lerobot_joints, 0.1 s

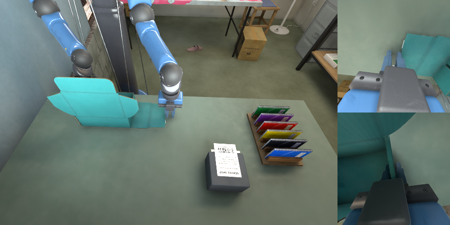R joints -44 1 79 -30 -60 51, 457 19 864, 56 -5 -82, 4 -100 9, 16. L joints 27 8 78 0 -85 -25, 437 398 860, 1 0 -100, 3 -100 0, 15. Torso joints 834. Base. Camera 880 422 1455, -60 -4 -80, -8 100 1
{"right_j1.pos": -44.3, "right_j2.pos": 1.4, "right_j3.pos": 79.0, "right_j4.pos": -29.7, "right_j5.pos": -59.9, "right_j6.pos": 50.8, "right_grip.pos": 17, "left_j1.pos": 27.2, "left_j2.pos": 7.9, "left_j3.pos": 77.6, "left_j4.pos": 0.2, "left_j5.pos": -85.3, "left_j6.pos": -25.3, "left_grip.pos": 16, "t1.pos": 834.4, "forward.pos": 0.0, "left.pos": 0.0, "turn_left.pos": 0.0}

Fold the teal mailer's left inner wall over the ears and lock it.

{"right_j1.pos": -45.3, "right_j2.pos": 1.9, "right_j3.pos": 76.5, "right_j4.pos": -33.2, "right_j5.pos": -59.1, "right_j6.pos": 53.9, "right_grip.pos": 13, "left_j1.pos": 26.8, "left_j2.pos": 8.1, "left_j3.pos": 76.0, "left_j4.pos": -0.2, "left_j5.pos": -84.1, "left_j6.pos": -24.4, "left_grip.pos": 16, "t1.pos": 833.8, "forward.pos": 0.0, "left.pos": 0.1, "turn_left.pos": 0.0}
